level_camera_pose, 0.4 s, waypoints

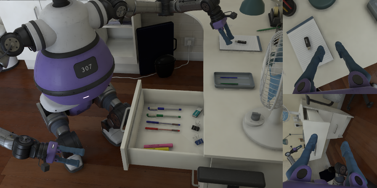R -309 941 720, 91 42 4, -42 91 7, 70. L 388 786 1289, 49 84 -21, -40 0 -92, 33. Camera 1000, -4 65 75, 100 6 0
R423735430591542504458591507070 L597696572549584479460500408033

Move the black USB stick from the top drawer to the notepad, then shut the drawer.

R415735424591542504458591507070 L578697556550584478460500409033
